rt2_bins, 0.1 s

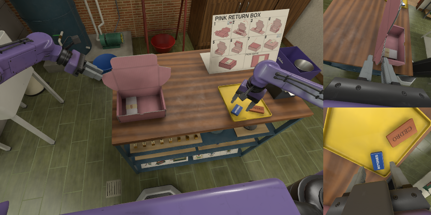R 468 -442 883, 0 0 -100, -73 -68 0, 63. L 641 187 1000, -5 -71 -71, -99 -2 10, 24. Base. Head -9 57. Camera 119 -12 1489, 53 -8 -84, -15 -99 0

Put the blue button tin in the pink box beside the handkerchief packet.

0 128 128 128 128 128 128 83 128 128 128 128 128 128 189 128 128 128 128 128
